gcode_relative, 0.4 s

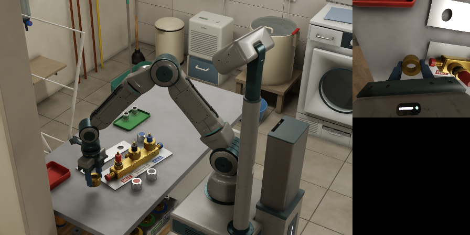R 496 235 56, -1 0 -100, 5 -100 0, 46. Base. Camera -637 1405 1387, 46 -70 -55, -84 -55 0

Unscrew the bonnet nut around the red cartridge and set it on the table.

G91 G1 X0.4 Y3.8 Z-31.1 A-0.2 B0.2 C-9.0 S36.2
